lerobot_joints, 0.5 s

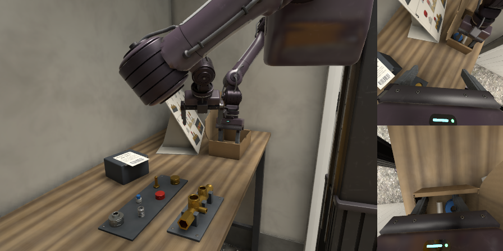R joints 59 78 -114 111 -33 -14 29, 274 -314 890, 2 19 -98, 99 -12 0, 59. L joints 51 20 -80 110 -61 -38 84, 339 -125 1047, 15 -49 -86, -96 -29 0, 110. Torso joints 924. Base. Camera 113 692 1276, 31 -91 -28, -95 -31 -2
{"right_j1.pos": 59.2, "right_j2.pos": 78.2, "right_j3.pos": -114.0, "right_j4.pos": 111.2, "right_j5.pos": -33.4, "right_j6.pos": -13.6, "right_j7.pos": 28.8, "right_grip.pos": 54, "left_j1.pos": 51.4, "left_j2.pos": 19.6, "left_j3.pos": -80.0, "left_j4.pos": 110.5, "left_j5.pos": -61.2, "left_j6.pos": -38.3, "left_j7.pos": 83.6, "left_grip.pos": 100, "t1.pos": 924.2, "forward.pos": 0.0, "left.pos": 0.0, "turn_left.pos": 0.0}

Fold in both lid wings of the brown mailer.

{"right_j1.pos": 57.0, "right_j2.pos": 66.1, "right_j3.pos": -110.7, "right_j4.pos": 114.1, "right_j5.pos": -36.7, "right_j6.pos": -22.8, "right_j7.pos": 41.0, "right_grip.pos": 54, "left_j1.pos": 51.4, "left_j2.pos": 19.5, "left_j3.pos": -80.0, "left_j4.pos": 110.5, "left_j5.pos": -61.2, "left_j6.pos": -38.4, "left_j7.pos": 83.7, "left_grip.pos": 100, "t1.pos": 924.2, "forward.pos": 0.2, "left.pos": -0.1, "turn_left.pos": 0.0}
